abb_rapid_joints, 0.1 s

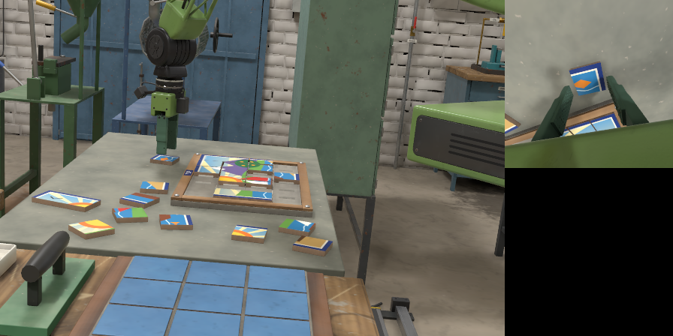R joints -8 63 87 0 30 -30, 955 127 18, -1 0 -100, 62 -79 0, 59. Torso joints 816. Base. Camera -442 1034 391, 74 -63 -24, -63 -77 8
MoveAbsJ [-8.1,63.0,87.2,-0.1,30.2,-29.9], vmax, fine, tool0;
g_MoveTo 59.3;
Set_torso [815.6];
Set_base [0.0,0.0,0.0];

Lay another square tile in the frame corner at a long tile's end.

MoveAbsJ [-8.1,63.1,87.1,0.1,29.7,-29.9], vmax, fine, tool0;
Set_base [0.1,0.1,0.0];
